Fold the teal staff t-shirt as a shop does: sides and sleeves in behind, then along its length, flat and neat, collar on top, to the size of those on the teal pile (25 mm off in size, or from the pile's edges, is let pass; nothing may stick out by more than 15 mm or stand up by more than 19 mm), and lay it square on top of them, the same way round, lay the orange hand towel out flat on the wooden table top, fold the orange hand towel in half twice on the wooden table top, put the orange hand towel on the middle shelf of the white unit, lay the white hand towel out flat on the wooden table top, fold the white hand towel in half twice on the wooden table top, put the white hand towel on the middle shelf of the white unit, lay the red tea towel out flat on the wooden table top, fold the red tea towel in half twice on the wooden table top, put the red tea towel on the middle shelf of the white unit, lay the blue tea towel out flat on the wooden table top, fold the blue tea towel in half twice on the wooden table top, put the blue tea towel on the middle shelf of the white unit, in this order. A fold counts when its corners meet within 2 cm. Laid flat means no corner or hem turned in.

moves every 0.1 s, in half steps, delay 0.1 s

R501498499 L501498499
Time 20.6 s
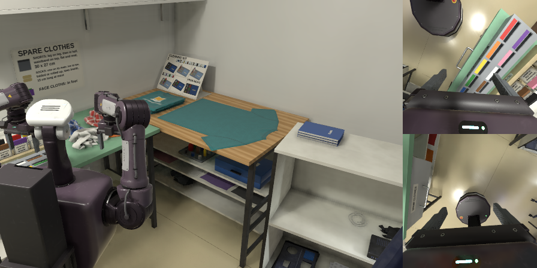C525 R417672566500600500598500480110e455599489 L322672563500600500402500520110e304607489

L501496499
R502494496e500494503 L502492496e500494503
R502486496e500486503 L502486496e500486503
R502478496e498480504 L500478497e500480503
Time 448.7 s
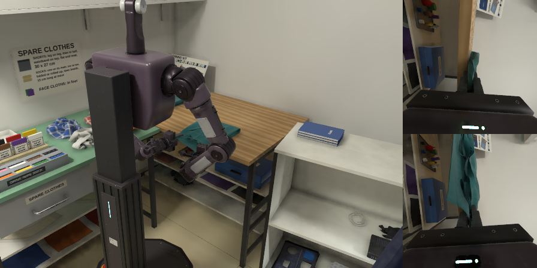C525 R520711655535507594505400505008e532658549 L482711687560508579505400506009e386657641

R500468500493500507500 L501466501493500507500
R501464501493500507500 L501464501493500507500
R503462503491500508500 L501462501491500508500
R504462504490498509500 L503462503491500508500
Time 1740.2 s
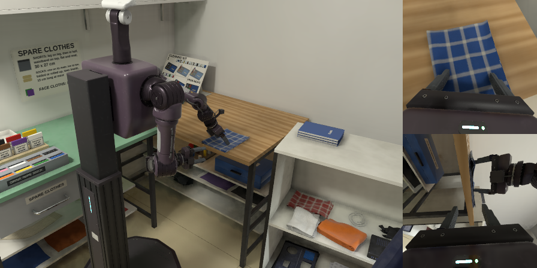C525 R516716641587503549503400502056e470677546 L540712672549583527549500413096e441618667

R509498522e488498519 L487500485
R506498516e491498516 L489500488
R504498507e495500510
R501500501501500501500
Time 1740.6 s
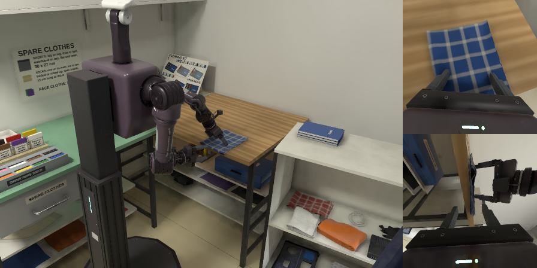C525 R518716645587503549503400502056e468677548 L538712670549583528549500413096e440618668

hold
R499498499
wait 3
R499498496
hold
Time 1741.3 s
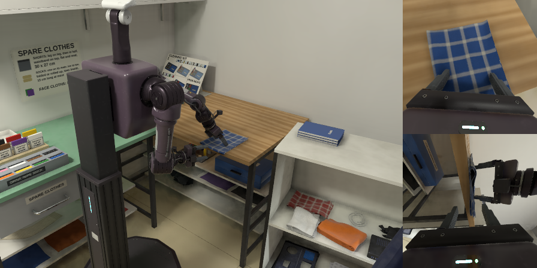C525 R518716645587504549503400502056e468677548 L538712670549583528549500413096e440618668

R499500499
hold
hold
R505498503
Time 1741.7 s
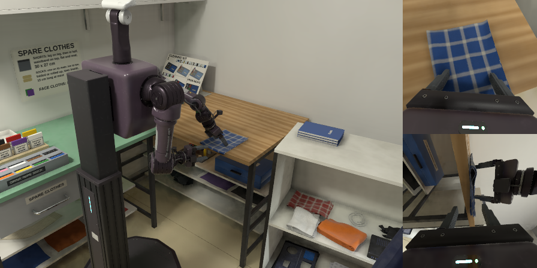C525 R518716645587504549503400502056e468677548 L538712670549583528549500413096e440618668

R512498508500500500496
R519498512
R525498516500500500493
R527498516
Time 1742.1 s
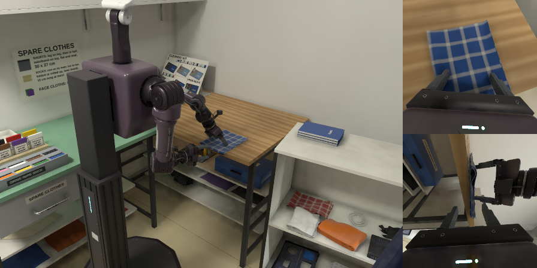C525 R521716648587504549503400502056e470677550 L538712669549583528549500413096e440618668

R527498516
R522498513
R515500508
hold
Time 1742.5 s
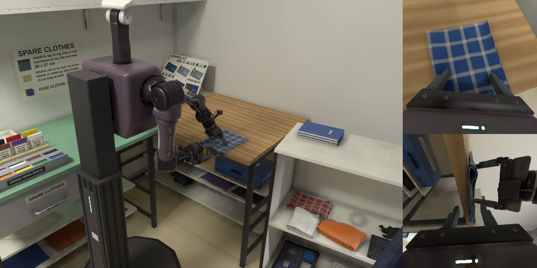C525 R527716651587504549503400502049e472676553 L538712669549583528549500413096e440618668

hold
hold
R499492499500500500491
R499486499500500500483
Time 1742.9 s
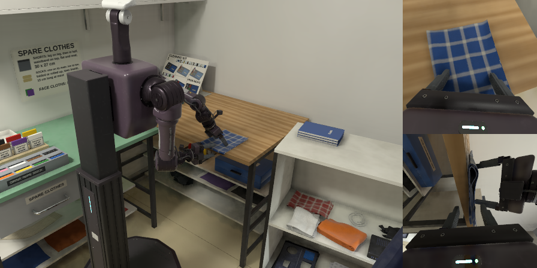C525 R527716651587504549503400502049e472676553 L538712669549583528549500413096e440618668

R499486499 L496500496
R499486499500500500477 L495500494
R500488500 L493498495
R500492500501500499495 L492500494
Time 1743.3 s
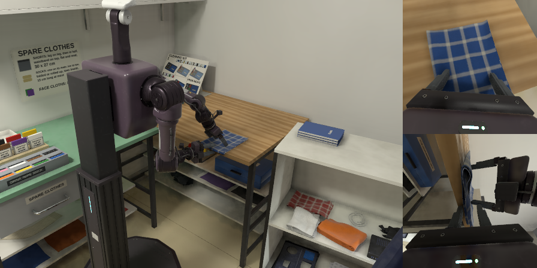C525 R527713651587504549504400502026e473677551 L538712669549583528549500413096e440618669

L493500493
L492500491
L493500493
R499500499 L495498494
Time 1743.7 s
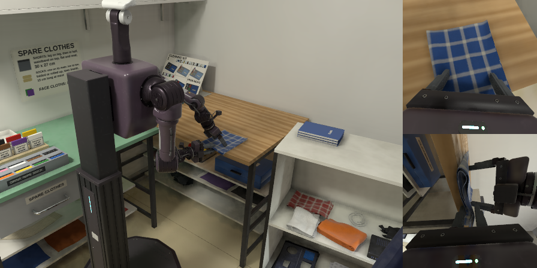C525 R527712651587503549503400501022e473677551 L537712667549583527549500413096e439618669

hold
R499498499500500500497
hold
hold
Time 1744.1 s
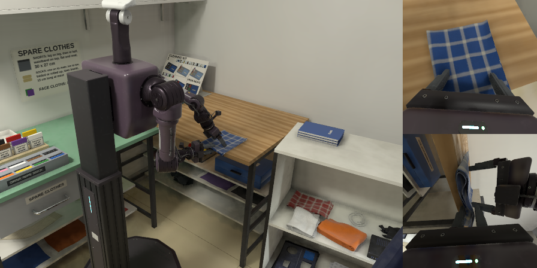C525 R527713651587503549503400501021e473677551 L536712667549583527549500413096e439618669

hold
hold
hold
R499502499500500500493
R499506499500500500491
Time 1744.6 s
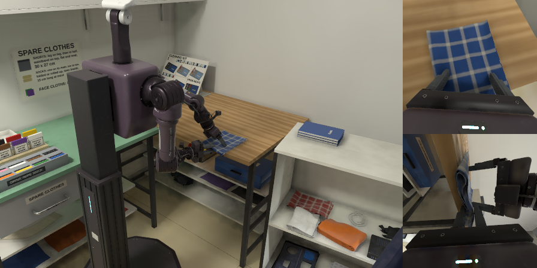C525 R527713651587503549503400501009e472677552 L536712667549583527549500413096e439618669

R499506499500500500494
R499506499500500500495
hold
hold
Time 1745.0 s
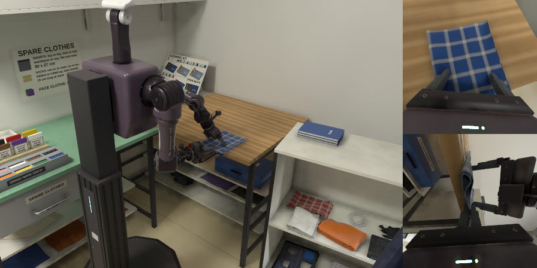C525 R527714651587503549503400501005e472677552 L536712667549583527549500413096e439618669

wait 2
L499494499
L499486499
L497476500
L496468501500500500494
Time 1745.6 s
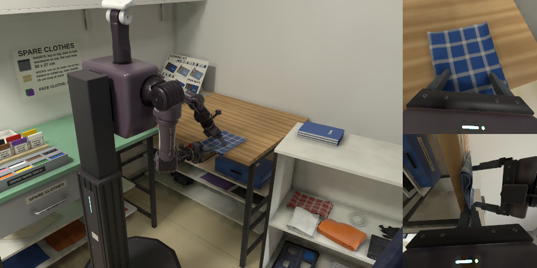C525 R527714651587503549503400501005e472677552 L536710667549583527549500413096e439616670

R499494499 L490466504500496500500
R500490500499500501500 L480464507500492500486
R501484501 L458464516500492503500
R503476503499498501500 L441462523500492503479
